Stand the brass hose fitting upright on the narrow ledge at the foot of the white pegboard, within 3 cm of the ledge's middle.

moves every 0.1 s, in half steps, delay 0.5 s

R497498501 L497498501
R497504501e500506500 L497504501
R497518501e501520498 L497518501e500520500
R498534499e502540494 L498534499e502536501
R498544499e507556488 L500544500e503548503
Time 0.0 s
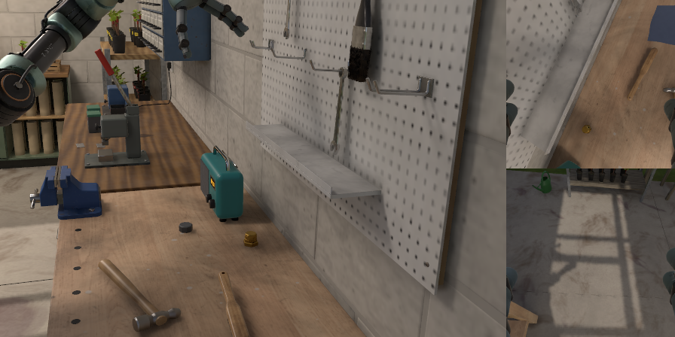C517 R340520334521561423406490466126t500425646i512574647m488574647e262529374 L482522550553580472425530441126t500575645i512426647m488426647e392514603

R497546501e510558487 L499544502e503548503
R497540501e499538504 L497538501e498538499
R497524501e487508521 L497522501e493520495
hold
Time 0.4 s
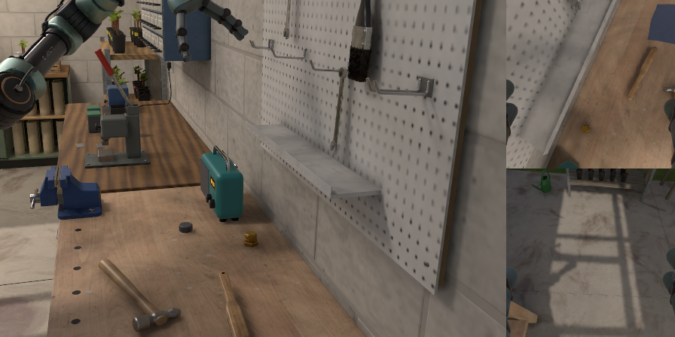C517 R340524334521561423406490466126t500425646i512574647m488574647e263534374 L481527550553580472425530441126t500575645i512426647m488426647e392519603

hold
hold
hold
L499510497499494502500t500497500i500504500m500504500
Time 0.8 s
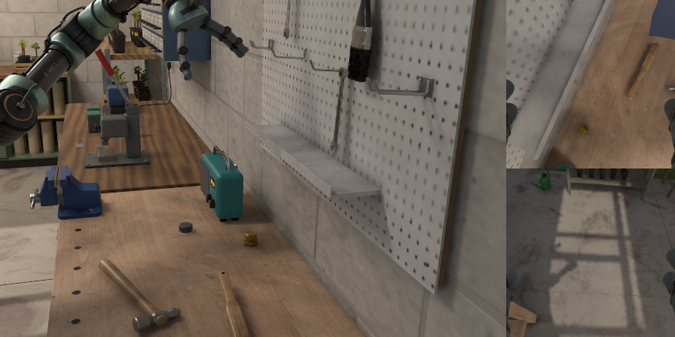C517 R341533334521561423406490466126t500425646i512574647m488574647e262542374 L482535550553580472425529441126t500575645i512426647m488426647e392527603

L500522496501486503500t500488500i500512500m500512500
L501534496500478504500t500488500i500512500m500512500
L501544496500472504500t500490500i500511500m500511500
L504552495500468506500t500493500i500511500m500511500
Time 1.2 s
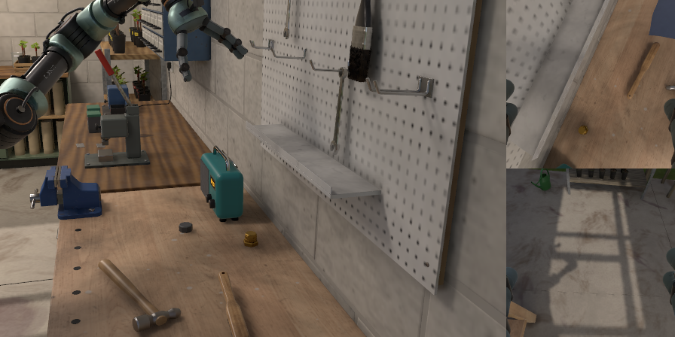C517 R340533334521561423406490466126t500425646i512574647m488574647e262541375 L482535550553580472425530441126t500575645i512426647m488426647e392527603

L509556495500464506500t500494500i500511500m500511500
L510560496500462504500t500494500i500511500m500511500
L510562497499464502500t500494500i500511500m500511500
L511564500497464501500t500493500i500511500m500511500
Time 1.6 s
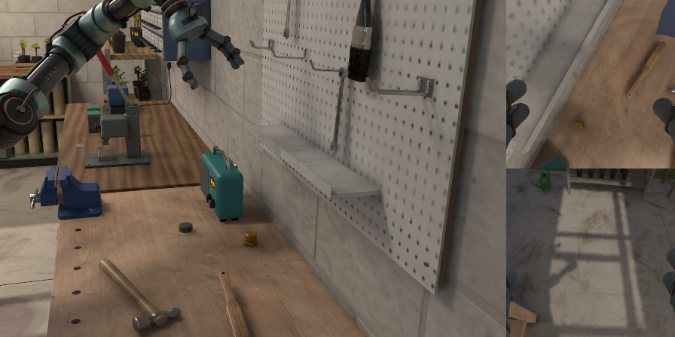C517 R340533334521561423406490466126t500425646i512574647m488574647e262541374 L482542550554582481434528430107t500563646i512439647m488439647e394530604

L512566503497462501500t500492500i500504500m500504500
L511566504499462502500t500491500i500505500m500505500
L511566504498464499500t500491500
L509568506499464497500t500501500i500502500m500502500
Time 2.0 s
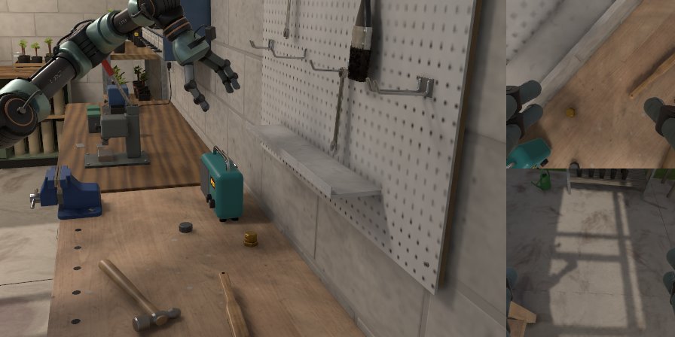C517 R340533334521561423406490466126t500425646i512574647m488574647e262541374 L484555549555583495454525415086t500555646i512452647m488452647e399534604

L510574508499462497500t500491499i500510499m500510499
L510576513500462496500t500496500i500501500m500501500
L509576514498464495500
R497498501 L506578517497464492500
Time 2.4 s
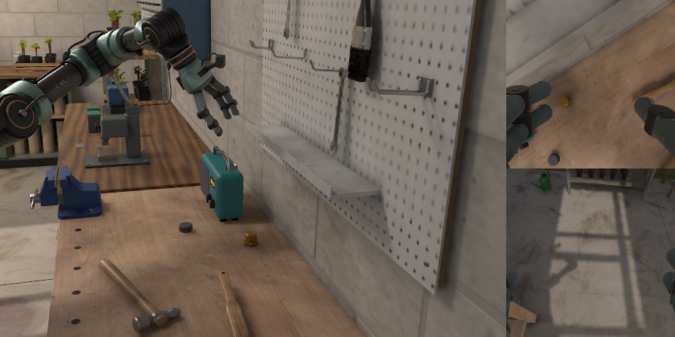C517 R341533334521561423406490466126t500425646i512574647m488574647e262541374 L488569550554584509479524405069t500545646i512459647m488459647e405539603

L504578521499464493500
L506582524499464491500
L504584527499464491500
L501588530498464488500
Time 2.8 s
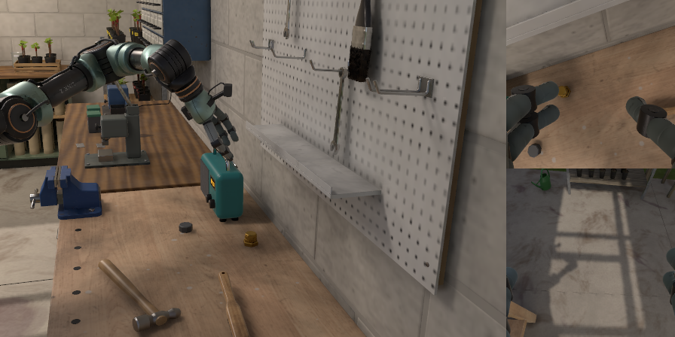C517 R340533334521561423406490466126t500425646i512574647m488574647e262541374 L490586552552582523506523403061t500540646i512463647m488463647e411543602

L500590537497466486500
L501594541497466486500
L500596548497466486500
L502590548496470483500
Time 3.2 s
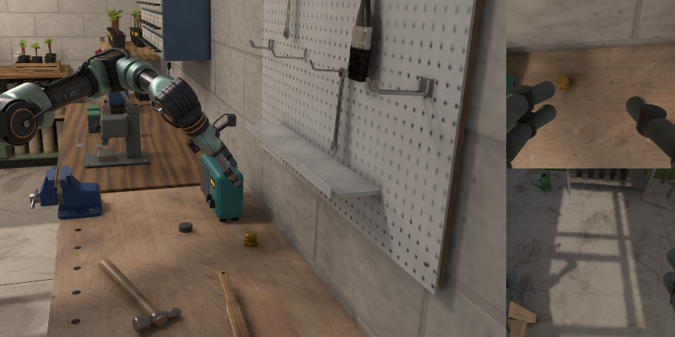C517 R341533334521561423406490466126t500425646i512574647m488574647e262541374 L492604557549580536533521408062t500540646i512461647m488461647e416546599

L504588549494472483500
L507574548493476484500
L508560540495482485500
L508540529496488488500
